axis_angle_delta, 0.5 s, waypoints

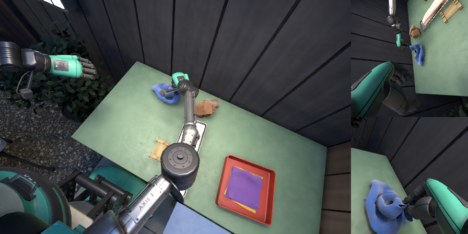R 708 -108 870, 17 14 -97, 76 61 22, 0, tips 14 40 125, 26 47 125, 5 51 127, -13 47 122, -28 49 109. L 467 196 1029, 44 23 -87, -46 89 1, 51, tips 15 -14 124, 21 -80 125, 4 -80 125, -13 -80 121, -27 -83 109. Base. Camera 238 -305 1560, 41 15 -90, 45 -89 5

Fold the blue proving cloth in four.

right position: -1.8 1.7 5.6; rotation: -0.24 0.41 0.88 4.6; thumb: 0.4 2.4 -1.0; index: -0.7 -1.1 -0.5; middle: -0.1 -0.8 -0.4; ring: 0.0 0.1 0.0; little: 0.0 0.1 0.0
left position: 0.0 0.0 0.0; gripper: 5.1; thumb: 0.0 0.0 0.0; index: 0.0 0.0 0.0; middle: 0.0 0.0 0.0; ring: 0.0 0.0 0.0; little: 0.0 0.0 0.0
base: 0.0 0.0 0.0
